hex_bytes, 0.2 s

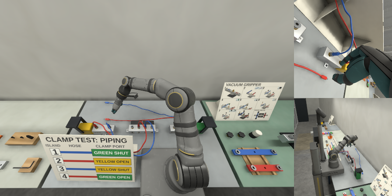R -204 542 371, -37 91 20, -41 3 -91, 16, tips 13 19 104, 13 59 105, 5 36 62. Base. Camera 700, 0 75 66, 100 0 0

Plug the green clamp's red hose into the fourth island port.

75D86FA2B7176EB6DFCCC800800800800800800800800800800800800
